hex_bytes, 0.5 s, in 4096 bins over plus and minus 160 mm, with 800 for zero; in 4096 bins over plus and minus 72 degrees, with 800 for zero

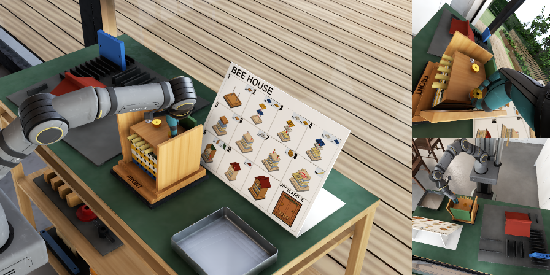R -78 953 1277, 0 100 -1, -13 1 99, 10, tips 12 24 104, 13 55 105, 6 38 53. Base. Camera 1131, 0 60 80, 100 -1 0

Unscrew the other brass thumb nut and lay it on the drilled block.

8037FD7F5800800800FFF8087B78187F1848824800800800800800800
